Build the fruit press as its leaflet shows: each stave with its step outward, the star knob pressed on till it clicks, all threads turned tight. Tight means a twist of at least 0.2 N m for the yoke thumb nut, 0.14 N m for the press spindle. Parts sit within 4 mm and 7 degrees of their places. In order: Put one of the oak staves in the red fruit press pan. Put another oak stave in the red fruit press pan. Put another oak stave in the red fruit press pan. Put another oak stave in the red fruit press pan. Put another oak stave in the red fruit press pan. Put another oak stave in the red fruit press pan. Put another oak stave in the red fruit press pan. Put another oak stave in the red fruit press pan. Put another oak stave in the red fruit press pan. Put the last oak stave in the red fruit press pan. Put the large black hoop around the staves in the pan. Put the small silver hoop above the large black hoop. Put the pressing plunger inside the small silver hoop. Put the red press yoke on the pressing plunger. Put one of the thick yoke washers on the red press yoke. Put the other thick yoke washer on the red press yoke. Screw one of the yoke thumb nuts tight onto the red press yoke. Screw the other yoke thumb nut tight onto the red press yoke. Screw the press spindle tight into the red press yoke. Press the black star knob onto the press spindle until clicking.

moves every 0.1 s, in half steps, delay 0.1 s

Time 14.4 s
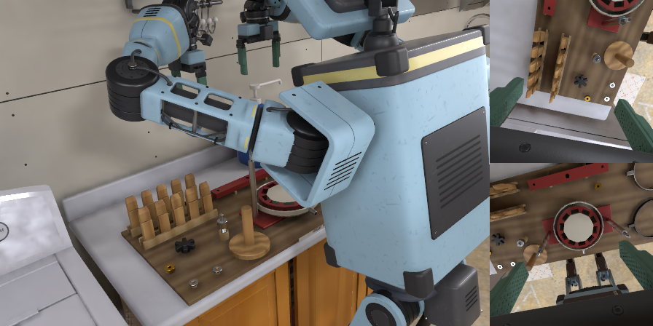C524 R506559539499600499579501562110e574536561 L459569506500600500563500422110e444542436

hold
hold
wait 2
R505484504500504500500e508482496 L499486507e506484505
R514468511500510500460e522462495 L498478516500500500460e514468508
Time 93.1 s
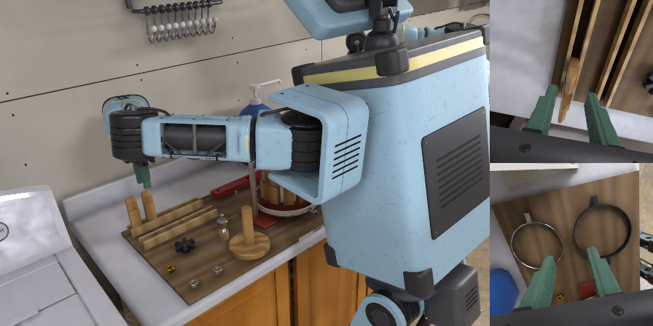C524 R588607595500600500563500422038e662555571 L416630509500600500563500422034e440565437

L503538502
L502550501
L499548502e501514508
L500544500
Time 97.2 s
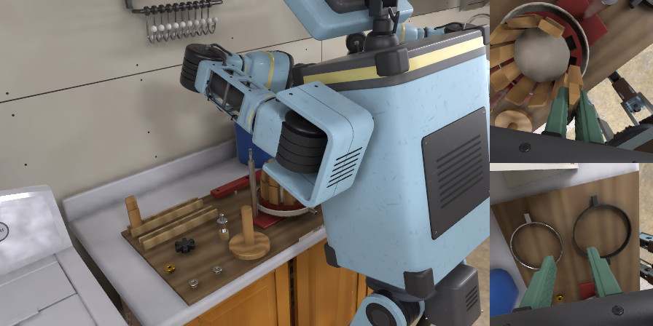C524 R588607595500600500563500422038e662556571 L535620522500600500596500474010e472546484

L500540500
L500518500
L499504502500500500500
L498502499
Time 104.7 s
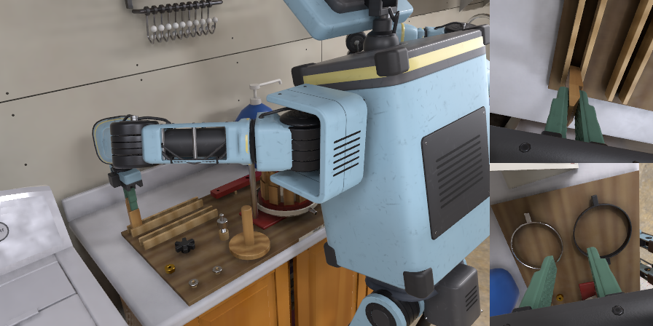C524 R588607595500600500563500422038e662555571 L406645502500600500563500422010e440570436

L512436501500494500500
L526420505500490500500
L557420515500484500500
L586432520500478500500e501458488
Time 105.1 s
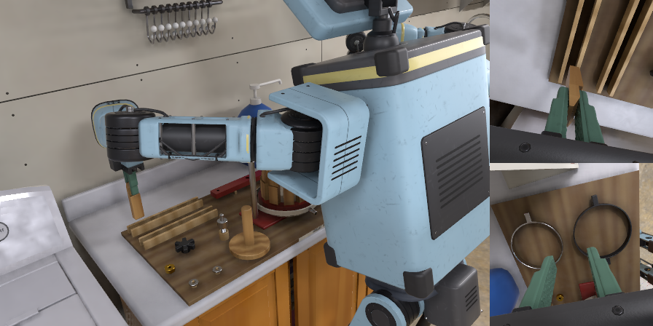C524 R588607594500600500563500422038e662555571 L413628503500600500569501427010e439562432

L607448523500474500500e504462495
L614458524500470497500e505470504
L615468525500468497500e504476514
L617472526500468497500e507476523
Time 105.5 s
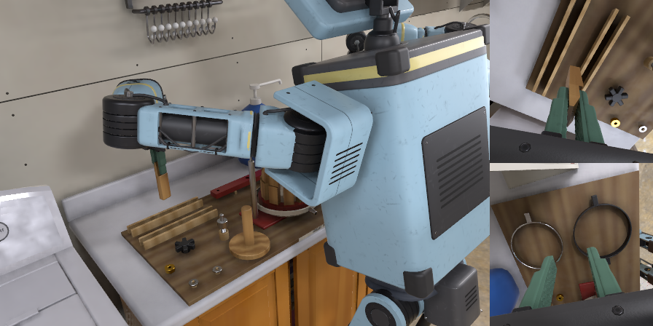C524 R588607595500600500563500422038e662555571 L433619507499600500581500441010e440556431

L619472527501466498500
L617468529501464498500
L617474526500464497500
L616472528501464498500e522468556
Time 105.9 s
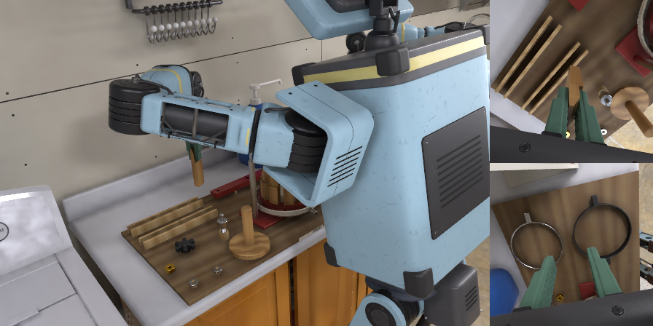C524 R588607594500600500563500422038e662555571 L461613514500600500594500467010e443550440

L616472528500464500500
L617472526498464499500
L619472527500464497500
L617474529501464498500
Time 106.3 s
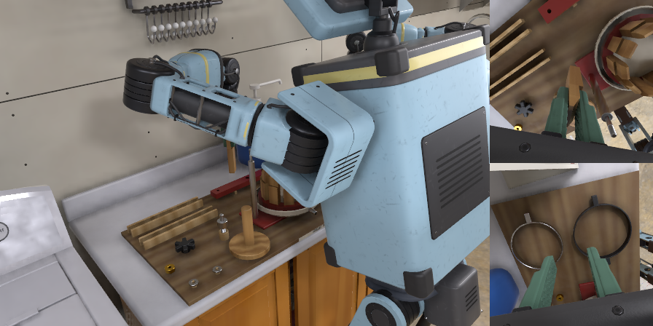C524 R588607595500600500563500422038e662555571 L483607519499600499599500490010e448544450

L616476528501466498500e552464569
L617478529501466498500e560464570
L619484527501468498500e567470570
L619492527501472498500
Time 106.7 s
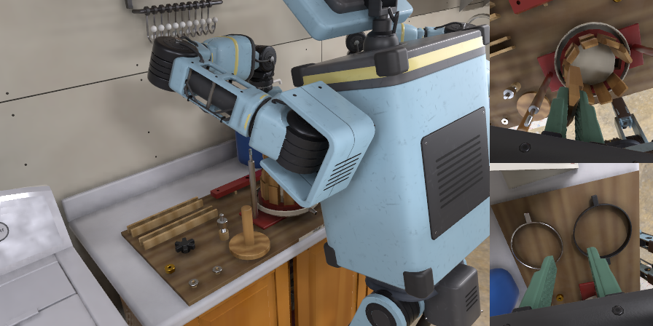C524 R588607595500600500563500422038e662555571 L512602526500600500598500518010e462536469

L614510526500474500500
L605536525498476499500
L573568517500484497500
L538594510501492498500
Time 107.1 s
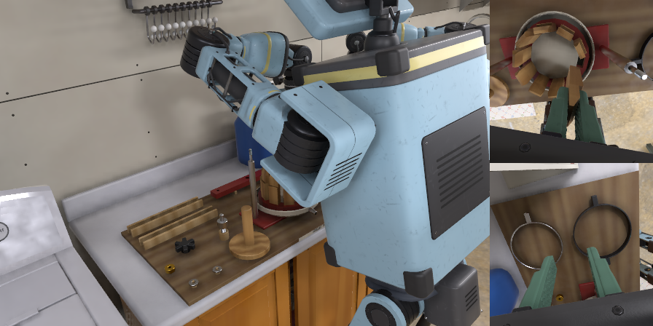C524 R588607595500600500563500422038e662555571 L533609532500600499594501534010e477537484

L512604501
L503596500
L500568500e504530514
L500540500e504514508
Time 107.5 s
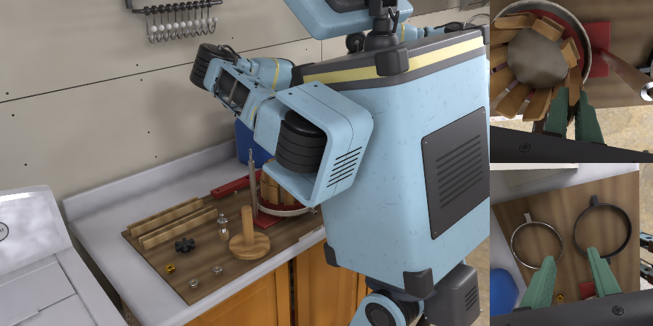C524 R588607595500600500563500422038e662555571 L535629532500600499594500535010e478547489

L500516500
L498506499
hold
hold
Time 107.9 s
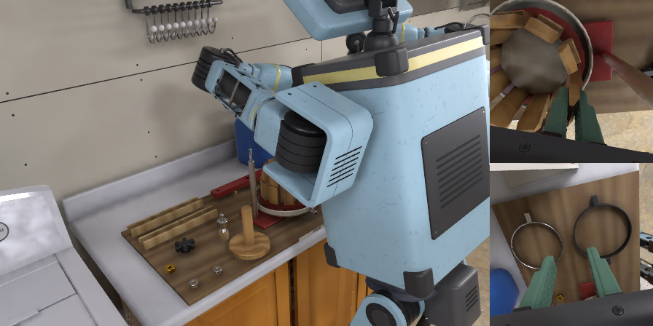C524 R588607595500600500563500422038e662555571 L535631532500600500594500535010e478547489

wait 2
L500502500
L500508500
L502512501501500498500
L502512501
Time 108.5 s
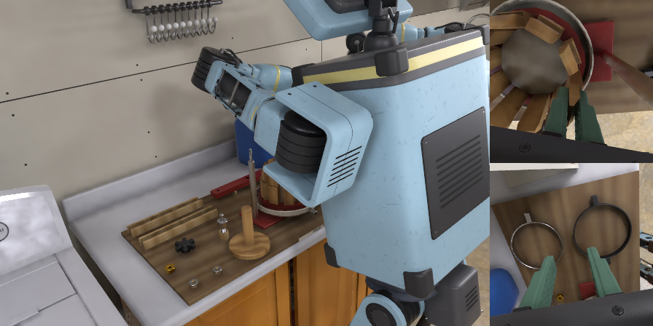C524 R588607595500600500563500422038e662555571 L535632532500600500594500535010e479548489

L500510500
L500510500
L500512500
L500512500
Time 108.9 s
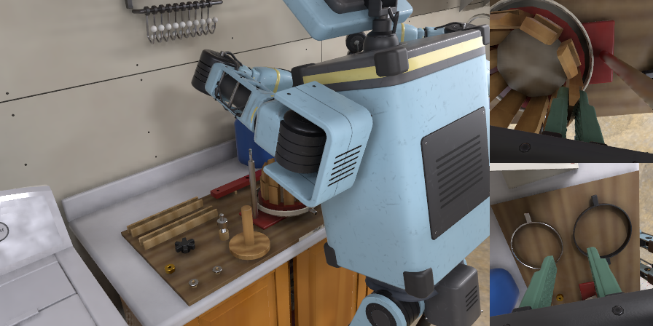C524 R588607595500600500563500422038e662555571 L535635532500600500594500535010e478550490

L500510500
L500510500
L501512498
L501512498
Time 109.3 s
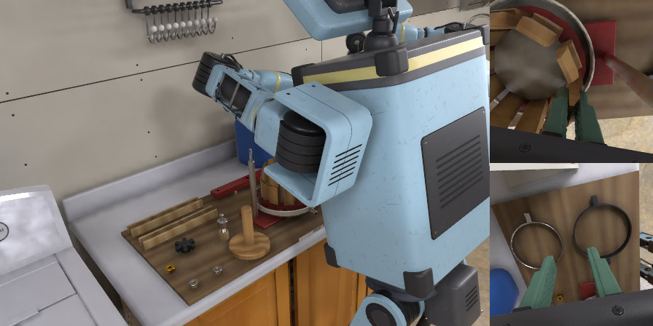C524 R588607595500600500563500422038e662555571 L535637532500600500594500535010e479551490

L500510500
L500506500
hold
hold
